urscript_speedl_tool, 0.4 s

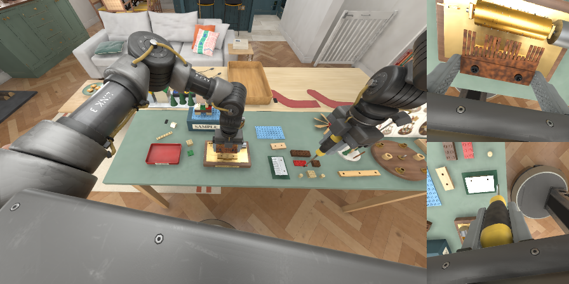R 361 374 250, 0 100 0, 12 0 -99, 29. L 62 561 360, 0 100 0, 100 0 -3, 99. Base. Head 10 54. Camera 670, 0 81 58, 100 0 0

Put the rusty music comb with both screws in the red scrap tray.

speedl(in_tool([0.000, 0.000, 0.000, 0.00, 0.00, 0.00]), a=5) # right
rq_move(255) # right
speedl(in_tool([0.034, -0.257, -0.016, 0.00, 0.00, -0.02]), a=5) # left
rq_move(47) # left
set_base([0.000, 0.000, 0.000])
set_head([0.00, 0.00])
